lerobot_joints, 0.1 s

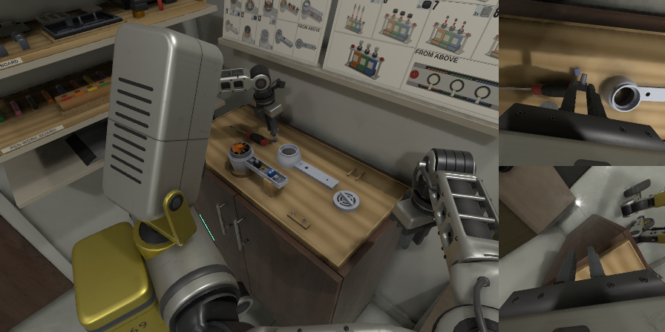R joints 122 38 -115 89 -65 87 -32, 482 -202 130, 0 0 -100, -97 23 0, 22. L joints 119 61 -116 90 98 -81 31, 499 365 90, 18 1 -98, 7 -100 0, 19. Torso joints 267. Base. Camera 54 -359 683, 32 68 -67, 87 -49 -9
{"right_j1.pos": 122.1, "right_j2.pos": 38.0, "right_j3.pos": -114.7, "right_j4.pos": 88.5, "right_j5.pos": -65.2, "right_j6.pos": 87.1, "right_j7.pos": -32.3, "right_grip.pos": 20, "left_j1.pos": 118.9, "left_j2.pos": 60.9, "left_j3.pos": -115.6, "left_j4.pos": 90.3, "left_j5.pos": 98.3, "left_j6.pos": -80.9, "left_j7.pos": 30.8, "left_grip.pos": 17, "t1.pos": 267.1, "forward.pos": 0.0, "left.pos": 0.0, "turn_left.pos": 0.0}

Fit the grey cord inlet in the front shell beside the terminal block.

{"right_j1.pos": 122.0, "right_j2.pos": 38.0, "right_j3.pos": -114.8, "right_j4.pos": 88.5, "right_j5.pos": -65.2, "right_j6.pos": 87.1, "right_j7.pos": -32.3, "right_grip.pos": 20, "left_j1.pos": 120.3, "left_j2.pos": 63.4, "left_j3.pos": -114.2, "left_j4.pos": 93.6, "left_j5.pos": 99.1, "left_j6.pos": -83.0, "left_j7.pos": 23.9, "left_grip.pos": 12, "t1.pos": 267.0, "forward.pos": 0.0, "left.pos": 0.0, "turn_left.pos": 0.0}
